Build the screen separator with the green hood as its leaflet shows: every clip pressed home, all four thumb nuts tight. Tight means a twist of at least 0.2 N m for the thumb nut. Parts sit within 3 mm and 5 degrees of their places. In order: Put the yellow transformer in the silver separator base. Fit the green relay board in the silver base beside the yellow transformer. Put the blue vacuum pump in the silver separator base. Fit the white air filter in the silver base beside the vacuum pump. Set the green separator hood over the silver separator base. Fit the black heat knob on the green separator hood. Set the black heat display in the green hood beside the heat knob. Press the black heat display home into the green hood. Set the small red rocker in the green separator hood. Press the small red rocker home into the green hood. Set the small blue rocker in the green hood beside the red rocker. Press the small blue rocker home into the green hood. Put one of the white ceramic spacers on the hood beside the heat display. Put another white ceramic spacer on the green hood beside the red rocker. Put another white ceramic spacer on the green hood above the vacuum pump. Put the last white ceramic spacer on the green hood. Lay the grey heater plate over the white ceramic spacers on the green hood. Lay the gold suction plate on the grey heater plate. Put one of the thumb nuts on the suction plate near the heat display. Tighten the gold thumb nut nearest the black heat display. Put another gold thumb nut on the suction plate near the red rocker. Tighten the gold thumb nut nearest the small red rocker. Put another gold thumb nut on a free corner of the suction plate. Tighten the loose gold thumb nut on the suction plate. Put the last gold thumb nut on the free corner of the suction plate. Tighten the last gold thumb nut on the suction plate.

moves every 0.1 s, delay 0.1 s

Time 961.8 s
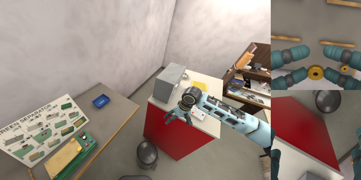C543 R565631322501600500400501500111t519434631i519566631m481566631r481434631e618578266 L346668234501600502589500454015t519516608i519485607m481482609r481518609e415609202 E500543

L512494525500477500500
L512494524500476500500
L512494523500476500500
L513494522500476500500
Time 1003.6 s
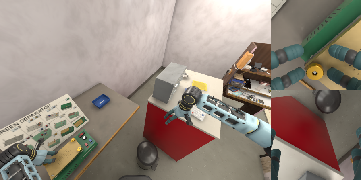C543 R565631322501600500400501500111t519434631i519566631m481566631r481434631e617578266 L370671278497599510593499537029t519523609i519478609m481477609r481523609e435623231 E500543

L491500491499426500500
L492500490499429500500
L495500490499439501500
L497499492499453501500
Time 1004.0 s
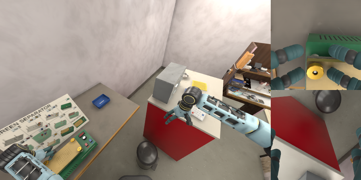C543 R565631322501600500400501500111t519434631i519566631m481566631r481434631e617578266 L368671275492600505539499592029t519523609i519478609m481477609r481523609e441623243 E500543

L498499494499471501500
L498499496499485501500
hold
hold
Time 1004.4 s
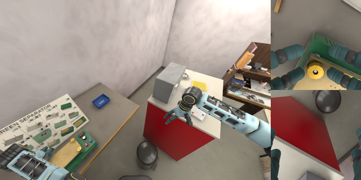C543 R565631322501600500400501500111t519434631i519566631m481566631r481434631e617578266 L367671274490600502514500599029t519523609i519478609m481477609r481523609e443623247 E500543

hold
Lt500499500i500501500m500501500r500499500
Lt500495500i500505500m500510500r500495500
hold
Lt500495500i500505500m500505500r500495500
Lt500495500i500505500m500499500r500499500
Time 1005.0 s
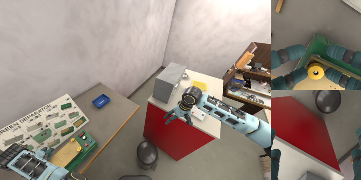C543 R565631322501600500400501500111t519434631i519566631m481566631r481434631e617578266 L367671274490600501514500599022t519519609i519481609m481482609r481520609e443623247 E500543

L500500500t500497500i500503500m500501499
Lt500499499i500502499m500504498r500496498
Lt500499498i500503497m500507496r500494496
Lm500507496
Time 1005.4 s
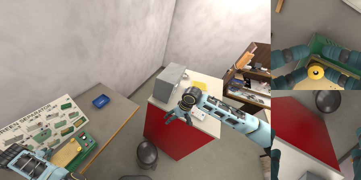C543 R565631322501600500400501500111t519434631i519566631m481566631r481434631e617578266 L367671274490600501514500599012t519515608i519486607m481483609r481519609e443623247 E500543

Lr500495497
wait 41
L500500501500506500500
L500500502500516500500
L502500505500531500500
L503500507500546500500
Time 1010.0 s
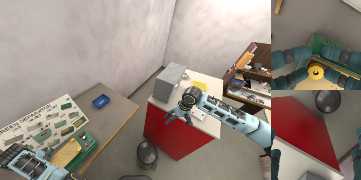C543 R565631322501600500400501500111t519434631i519566631m481566631r481434631e617578266 L367671275490599502524500597011t519514607i519487606m481483609r481518609e442623245 E500543

L505500508500556500500
L506500508500561499500
L508500506500563499500
L509500505500563499500
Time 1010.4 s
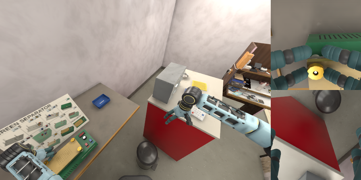C543 R565631322501600500400501500111t519434631i519566631m481566631r481434631e617578266 L369671277493600507575501566010t519514607i519487606m481482609r481518609e438624236 E500543

L510500503501564499500e478496467
L511499501501564499500
L511499499500564499500
L511499497500564500500
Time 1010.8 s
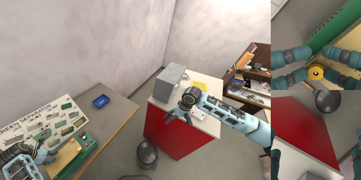C543 R565631322501600500400501500111t519434631i519566631m481566631r481434631e618578266 L371671279498600509600501509010t519514607i519487606m481482609r481518609e433623228 E500543

L511499495500563500500
L510499493500563499500
L509499491500564499500
L507499490500564499500
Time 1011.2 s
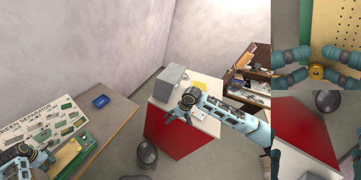C543 R565631322501600500400501500111t519434631i519566631m481566631r481434631e618578266 L374671278504600508581501441010t519514607i519487606m481483609r481518609e425619219 E500543

L506499489500564499500
L504500489500563499500
L502500488500563500500
L500499488500564500500
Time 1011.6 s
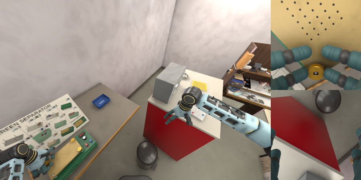C543 R565631322501600500400501500111t519434631i519566631m481566631r481434631e618578266 L376671274509600501513500401010t519514607i519487606m481483609r481518609e414612210 E500543

L498499488500564500500
L497499489500564500500
L495500490500564500500
L494499491499564500500
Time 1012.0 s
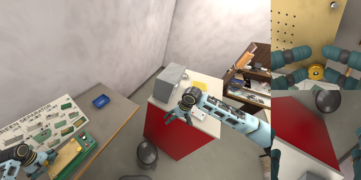C543 R565631322501600500400501500111t519434631i519566631m481566631r481434631e618578266 L375671271507600495444500417010t519514607i519487606m481483609r481518609e404604205 E500543

L492499492499564500500e476476497
L491499494499563500500
L490500496500563500500
L490500498500564500500
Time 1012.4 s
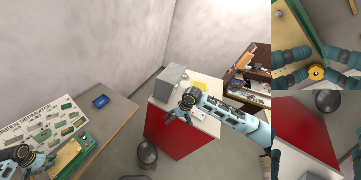C543 R565631322501600500400501500111t519434631i519566631m481566631r481434631e618578266 L373672269502600491403499474010t519514607i519487606m481483609r481518609e397596204 E500543

L490499500500564500500m500506497
L490499502500564500500
L492499503500558500500
L494499503500548500500
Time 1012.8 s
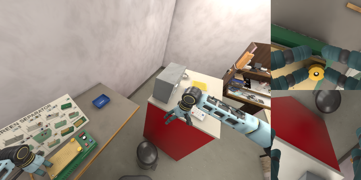C543 R565631322501600500400501500111t519434631i519566631m481566631r481434631e618578266 L370672270495600492410499544010t519514607i519487606m481483609r481518609e390588205 E500543

L496499502500533500500
L498499501500518500500
hold
hold
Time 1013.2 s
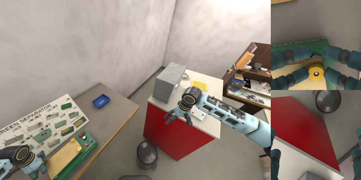C543 R565631322501600500400501500111t519434631i519566631m481566631r481434631e618578266 L368672270493600494432500573010t519514607i519487606m481483609r481519609e388584206 E500543

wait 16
Li500499501
Lt500503500i500497501m500503498r500498498
Lt500506501i500493502m500498499r500501499
Lt500508502i500491502m500495500r500504500
Lm500494500
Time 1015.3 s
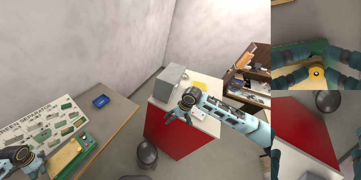C543 R565631322501600500400501500111t519434631i519566631m481566631r481434631e618578266 L368672271493600494432500574018t519518608i519484607m481482609r481520609e388584206 E500543

L501499499r500503501
L501499499500498500500i500498501m500498500
L502499498500488500500
L504499496500474500500
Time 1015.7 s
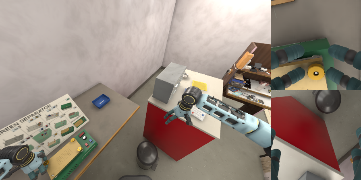C543 R565631322501600500400501500111t519434631i519566631m481566631r481434631e618578266 L368671271493600494432500573028t519522609i519478609m481477609r481523609e388584206 E500543

L507499495500455500500e514519496
L510499495501441500500
L512500496501432500500
L513500498500428500500
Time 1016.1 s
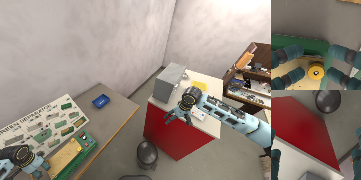C543 R565631322501600500400501500111t519434631i519566631m481566631r481434631e618578266 L370671270496600492408499540028t519523609i519478609m481477609r481523609e391589205 E500543

L512500500500427500500
L511500503500426500500
L510500505500426500500
L510501507500426499500e530532508
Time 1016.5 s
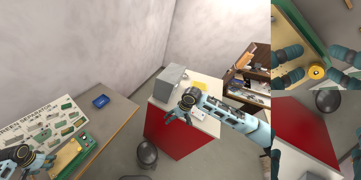C543 R565631322501600500400501500111t519434631i519566631m481566631r481434631e617578266 L374671270504600492413499451028t519523609i519478609m481477609r481523609e401601205 E500543

L508500509500426499500
L507500510500427500500
L504499511500427500500
L502499511500427500500
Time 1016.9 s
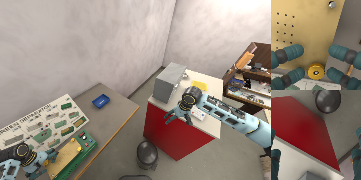C543 R565631322501600500400501500111t519434631i519566631m481566631r481434631e618578266 L376671273509600498477500403028t519523609i519478609m481477609r481523609e411610209 E500543

L499499510500426500500
L496499510500426500500
L494500509500426500500e535521527
L492500507500426501500
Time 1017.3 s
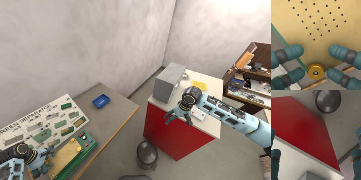C543 R565631322501600500400501500111t519434631i519566631m481566631r481434631e617578266 L376671276509600504548500412028t519523609i519478609m481477609r481523609e418616213 E500543

L491500505500426501500
L490500503500426501500
L489500501500427501500
L488500498500427500500
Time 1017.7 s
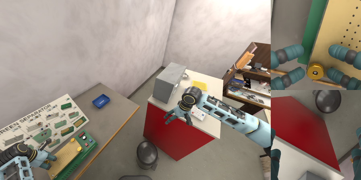C543 R565631322501600500400501500111t519434631i519566631m481566631r481434631e617578266 L373671278503600509597500476029t519523609i519478609m481477609r481523609e429621223 E500543

L489500496500426500500
L489499493500426501500
L491499491499426501500
L492499490499429501500
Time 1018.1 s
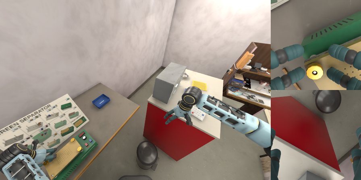C543 R565631322501600500400501500111t519434631i519566631m481566631r481434631e617578266 L369671277495600508577499564029t519523609i519478609m481477609r481523609e439624238 E500543

L495500491499439501500
L496500492499453501500
L498500495499471501500
hold
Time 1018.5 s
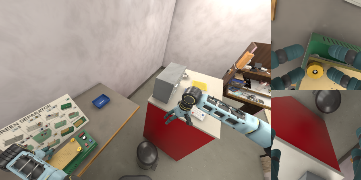C543 R565631322501600500400501500111t519434631i519566631m481566631r481434631e617578266 L367671275491600503522499598029t519523609i519478609m481477609r481523609e443623246 E500543

L499499498
hold
L499499499500499500500
hold
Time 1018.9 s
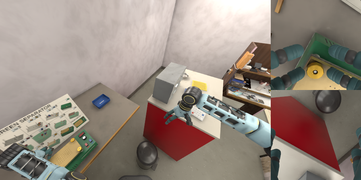C543 R565631322501600500400501500111t519434631i519566631m481566631r481434631e617578266 L367671274490600501514500599029t519523609i519478609m481477609r481523609e443623247 E500543

hold
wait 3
L499500498
hold
hold
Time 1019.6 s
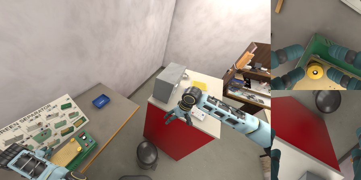C543 R565631322501600500400501500111t519434631i519566631m481566631r481434631e617578266 L367671274490600501514500599029t519523609i519478609m481477609r481523609e443623247 E500543

hold
Lt500499500i500501500m500501500r500499500
Lt500495500i500505500m500505500r500495500
hold
Lt500495500i500505500m500505500r500495500
Lt500495500i500505500m500505500
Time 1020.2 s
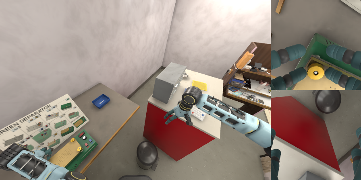C543 R565631322501600500400501500111t519434631i519566631m481566631r481434631e617578266 L367671274490600501514500599020t519518609i519482609m481481609r481519610e443623247 E500543

Lt500500499i500501499m500501499r500499499
Lt500499499i500502499m500503498r500496498
Lt500499498i500503497m500505496r500494496
hold
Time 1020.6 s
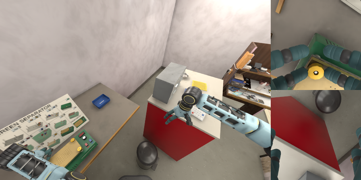C543 R565631322501600500400501500111t519434631i519566631m481566631r481434631e617578266 L367671274490600501514500599014t519516608i519485608m481482609r481518609e443623247 E500543

Lm500505497
hold
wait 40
L500500500500507500500
L501501502500517500500e495502489
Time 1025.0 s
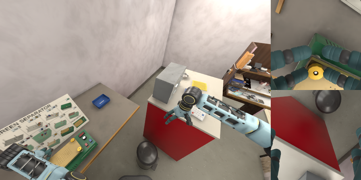C543 R565631322501600500400501500111t519434631i519566631m481566631r481434631e617578266 L367671274490600501515500599011t519515607i519487606m481482609r481518609e443623247 E500543

L502501504500531500500
L503501506500545500500
L505501507500556500500
L507501507500561500500
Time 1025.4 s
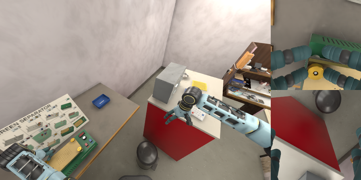C543 R565631322501600500400501500111t519434631i519566631m481566631r481434631e617578266 L367671276491600504548501588011t519515607i519487606m481482609r481518609e441623243 E500543

L508500506501563499500
L509500504501564499500
L510500503501564499500e477496467
L510500501500564499500
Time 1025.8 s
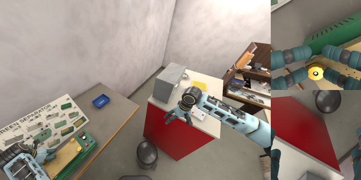C543 R565631322500600500400500500111t519434631i519566631m481566631r481434631e617578266 L370671278497600509596501527011t519515607i519487606m481482609r481518608e434623231 E500543

L510500499500564499500
L510500497500564499500
L510500496501564499500
L509500494501564499500
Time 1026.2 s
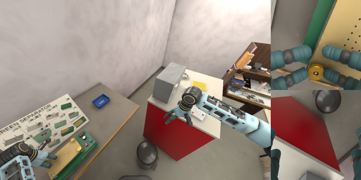C543 R565631322500600500400500500111t519434631i519566631m481566631r481434631e617578266 L373671278503600508590501457011t519515607i519487606m481482608r481518609e426620221 E500543

L508500492500564499500
L507500491500564499500
L505500490500564499500
L503500489500564499500
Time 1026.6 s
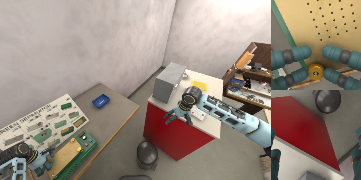C543 R565631322500600500400500500111t519434631i519566631m481566631r481434631e617578266 L375671276507600504548500412011t519515607i519487606m481482608r481518609e420617215 E500543

L501500489500564499500
L499500488500564499500
L497500489500564499500
L496500489500564500500
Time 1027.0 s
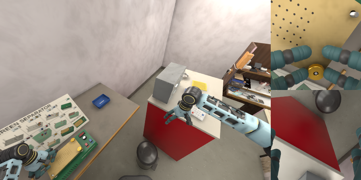C543 R565631322500600500400500500111t519434631i519566631m481566631r481434631e617578266 L376672273508600497469500405011t519515607i519487606m481482608r481518609e408608207 E500543

L494500491500564500500
L493499492500564500500
L492499494499564500500e476476497
L491499495499564500500
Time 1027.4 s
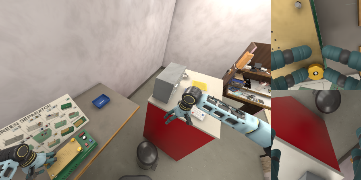C543 R565631322500600500400500500111t519434631i519566631m481566631r481434631e617578266 L374672270505600493419500442011t519515607i519487606m481482608r481518609e402601205 E500543

L490500497499564500500
L490500498500564500500
L490500500500564500500
L490500502500564500500
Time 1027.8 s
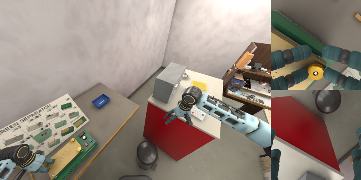C543 R565631322501600500400501500111t519434631i519566631m481566631r481434631e617578266 L371672270498600491402499519011t519515607i519487606m481482608r481518609e393591205 E500543

L491500503499558500500
L493499503499548500500
L496499502500533500500
L498499501500518500500
